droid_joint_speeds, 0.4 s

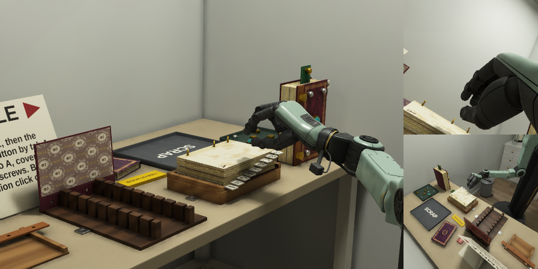R joints 6 -8 101 100 -47 -95, 584 149 143, 68 58 -46, 35 30 89, 9, tips 19 42 149, 31 70 150, 8 71 150, -13 49 73. Torso joints 653. Base. Camera -849 543 535, 95 -18 -26, -18 -98 1

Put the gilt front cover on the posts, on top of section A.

[-0.31, -0.04, 0.56, -1.26, 0.19, 1.25, 0.92, 0.000, 0.000, 0.000, -0.003, 0.000, 0.000, 0.000, 0.000, 0.000, 0.000, 0.001, 0.007, 0.000, 0.000, 0.000, 0.000]
